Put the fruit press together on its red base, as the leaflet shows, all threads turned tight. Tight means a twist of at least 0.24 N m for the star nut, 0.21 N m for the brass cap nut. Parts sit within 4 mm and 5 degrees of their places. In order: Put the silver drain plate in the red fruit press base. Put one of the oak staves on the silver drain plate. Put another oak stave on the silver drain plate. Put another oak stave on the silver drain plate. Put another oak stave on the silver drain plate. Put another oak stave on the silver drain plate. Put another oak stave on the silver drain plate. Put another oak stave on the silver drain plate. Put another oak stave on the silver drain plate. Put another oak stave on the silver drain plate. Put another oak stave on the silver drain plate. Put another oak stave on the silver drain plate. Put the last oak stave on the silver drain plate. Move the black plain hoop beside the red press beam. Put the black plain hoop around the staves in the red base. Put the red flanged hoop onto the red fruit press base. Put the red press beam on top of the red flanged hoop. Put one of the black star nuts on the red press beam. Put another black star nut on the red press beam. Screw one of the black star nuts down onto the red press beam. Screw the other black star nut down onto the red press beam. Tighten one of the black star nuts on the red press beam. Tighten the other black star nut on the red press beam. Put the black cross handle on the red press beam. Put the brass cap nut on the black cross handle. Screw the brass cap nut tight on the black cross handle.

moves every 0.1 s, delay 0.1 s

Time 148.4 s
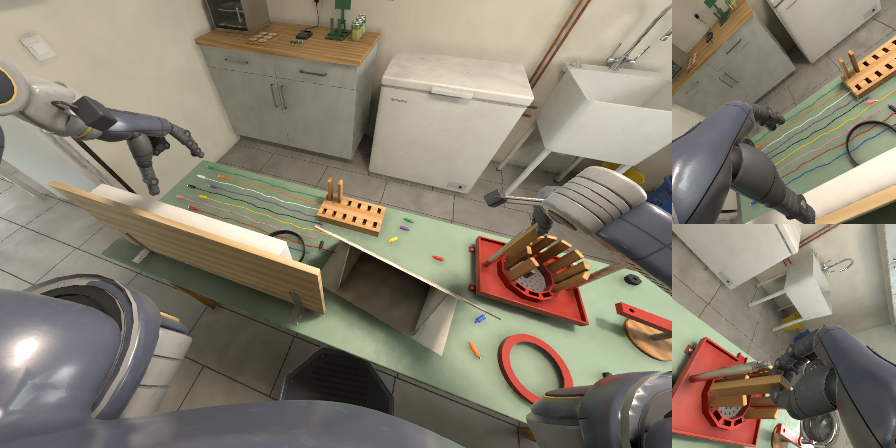C554 R616599321539591490550488586006t515535624i525556626m507557625r490543555l478541550e630562242 L421574339500600500468500405096t515512623i523394624m506394625r490460566l479461560e378569262

R551500476500522500500e500501479
R540521481500518499500e499510486
R526542487499512499500e498522492
R512552494e497525495
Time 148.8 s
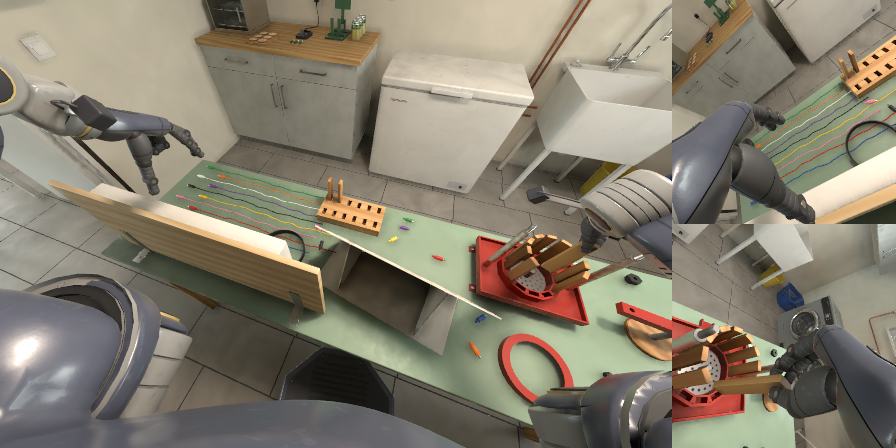C554 R636604312534592479573488567006t516535625i525556626m505557625r490543555l478541550e630563233 L421574339500600500468500405096t515512623i523394624m506394625r490460566l479461560e378569262

R503555498500501500500e496525497
R499544499e496521499
R498530499e497515500
R499515499t503526489m500490494
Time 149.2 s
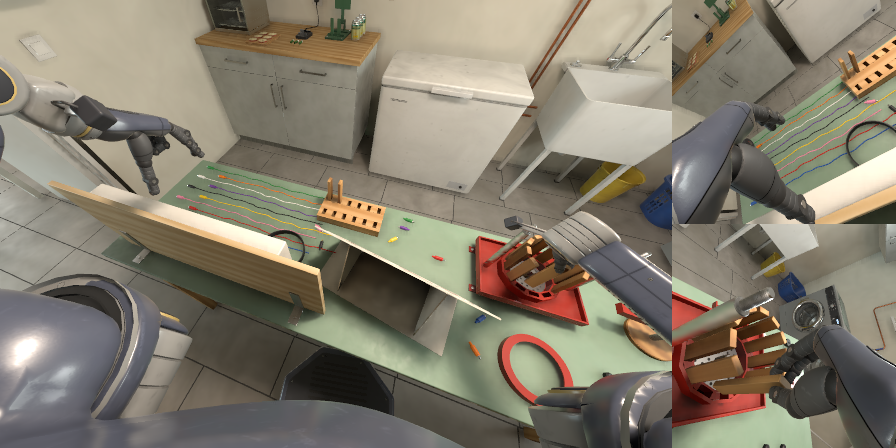C554 R637625311534591477575489565006t516535625i525556626m505557625r490543555l478541550e628574231 L421574339500600500468500405096t515512623i523394624m506394625r490460566l479461560e378569262

hold
R499500499
hold
hold
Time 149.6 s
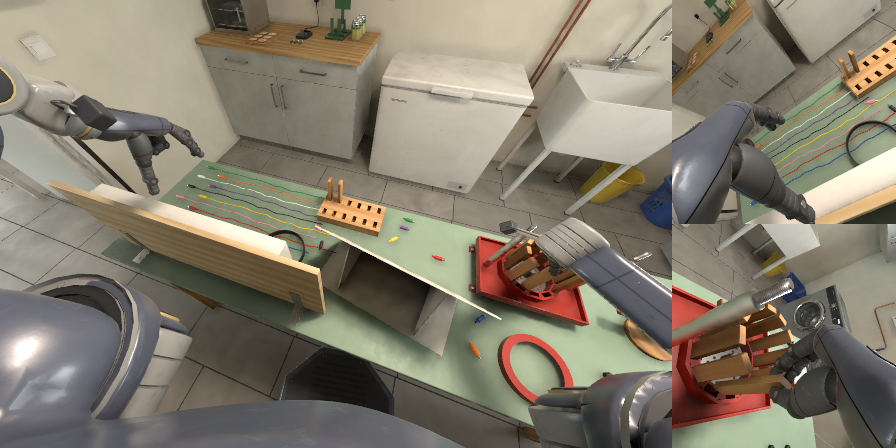C554 R637628311534591478575488565006t515535624i525556626m505557625r490543555l478541550e628576231 L421574339500600500468500405096t515512623i523394624m506394625r490460566l479461560e378569262

R500499499
R500500499500500501500
R500501501499500504500
R500502501499500505500
hold
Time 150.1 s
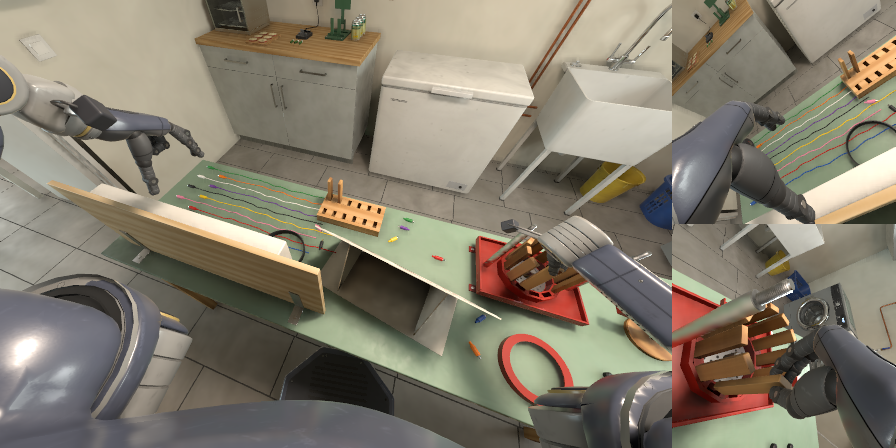C554 R637628311530592477575492565006t515535624i525556626m505557625r490543555l478541550e628576231 L421574339500600500468500405096t515512623i523394624m506394625r490460566l479461560e378569262

R500501499
R500503499
R499505499
R499506499
